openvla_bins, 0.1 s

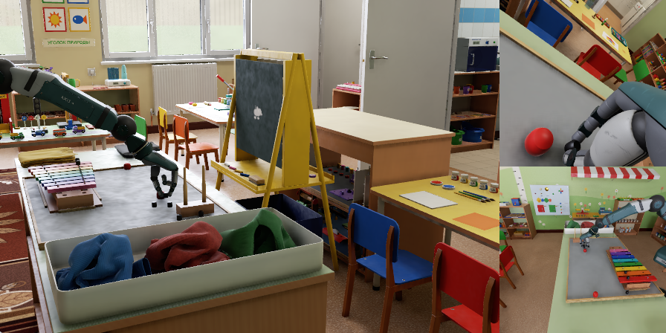R -257 80 1681, 0 97 25, 99 -4 15, 2, tips 15 33 124, 16 58 126, 7 44 66. Base. Camera 534, 0 -97 -25

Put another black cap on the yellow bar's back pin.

114 120 135 128 125 127 0 128 128 128 128 128 128 128 128 128 128 128 128
